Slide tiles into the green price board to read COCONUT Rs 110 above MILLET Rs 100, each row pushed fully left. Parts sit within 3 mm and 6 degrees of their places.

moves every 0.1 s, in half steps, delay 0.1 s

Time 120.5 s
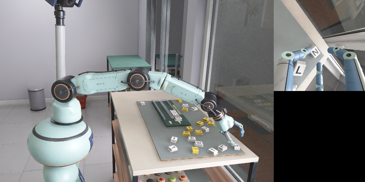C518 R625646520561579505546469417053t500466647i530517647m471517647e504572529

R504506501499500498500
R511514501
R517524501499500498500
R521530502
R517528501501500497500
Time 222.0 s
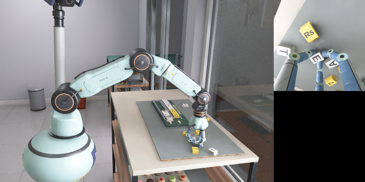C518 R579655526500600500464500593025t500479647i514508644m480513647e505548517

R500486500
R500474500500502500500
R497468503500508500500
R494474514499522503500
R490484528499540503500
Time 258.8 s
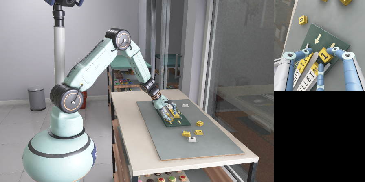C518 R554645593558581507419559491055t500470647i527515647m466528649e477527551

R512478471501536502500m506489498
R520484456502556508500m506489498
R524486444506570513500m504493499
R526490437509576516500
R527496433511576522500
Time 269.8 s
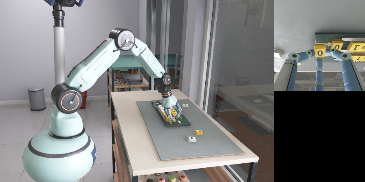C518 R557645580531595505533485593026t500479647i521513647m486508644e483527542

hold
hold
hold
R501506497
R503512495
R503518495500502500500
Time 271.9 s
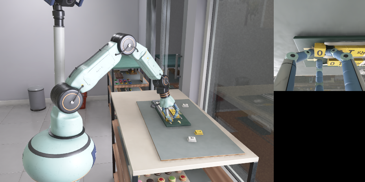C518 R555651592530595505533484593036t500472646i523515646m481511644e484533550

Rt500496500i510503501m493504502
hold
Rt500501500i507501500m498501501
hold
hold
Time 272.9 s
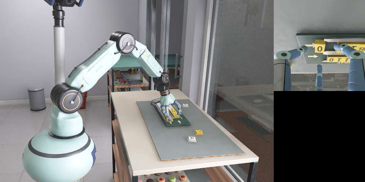C518 R555645593529596505532485594083t500455646i550527646m461523647e482531548

R502488508503482522500i490496501
R503496510512472526500
R503500510519468526500i493497501
R502508508521474519500
R501518504516482512500
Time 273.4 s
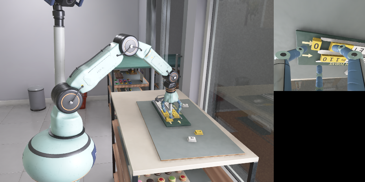C518 R555645595504598521512478597076t500454646i540523647m460523647e489535545

R501524502508490506500
R499526503503496501500
R498518507
R498506513
R497502524
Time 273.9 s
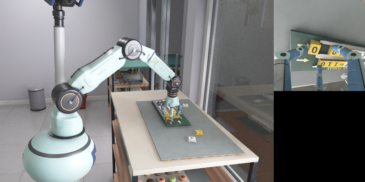C518 R554649597502597524510476597076t500454646i540523647m460523647e491539546

R495502531
R496500533
R494500533
R494500533
R496500533
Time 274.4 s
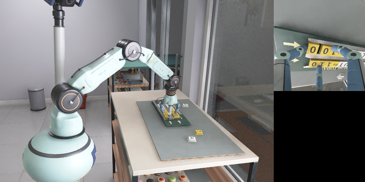C518 R553649606502597523510476597076t500454646i540523647m460523647e490541550

R496500533
R496500533
R496500533
R494500529
R496500520
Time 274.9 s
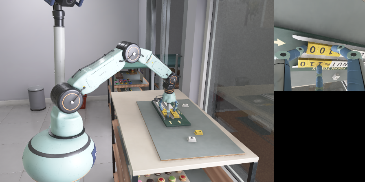C518 R551649615502597523510476597076t500454646i540523647m460523647e490545555

R499500511
hold
hold
R501498496t500502500
R501494489
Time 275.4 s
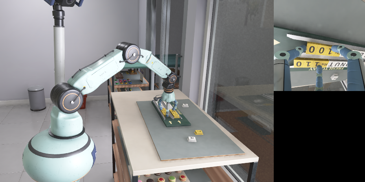C518 R551649616502597523510476597077t500453647i540523647m460523647e489545555

R502474480t500502500
R504452474t500495500i505503500m495503500
R501434483t500490500i509505500m491505500
R491428497
R470426512
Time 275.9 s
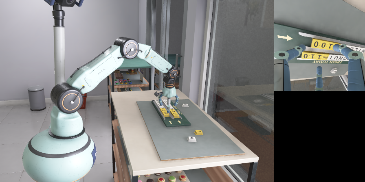C518 R551635612503597524510476597092t500446647i547527647m453527647e486536551

R450430520t500498500
R431450526
R415474531
R410490535
R412498534
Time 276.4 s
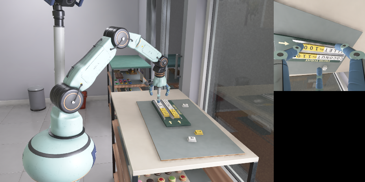C518 R532624619503597524510476597096t500444647i548528647m452528647e473524551

R420500532
R433500525
R455500516
R478502509
R493500504
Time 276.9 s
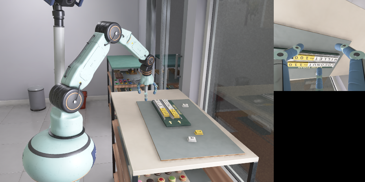C518 R516624625503597524510476597096t500444647i548528647m452528647e466520552

R498500501
hold
hold
hold
hold
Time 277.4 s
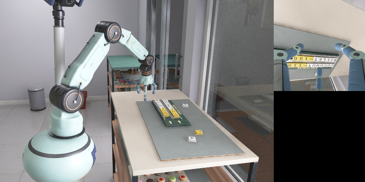C518 R516624625502597524510476597096t500444647i548528647m452528647e466520552

hold
hold
hold
hold
hold
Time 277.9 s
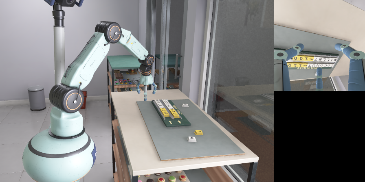C518 R516624625502597524510476597096t500444647i548528647m452528647e466520552

done
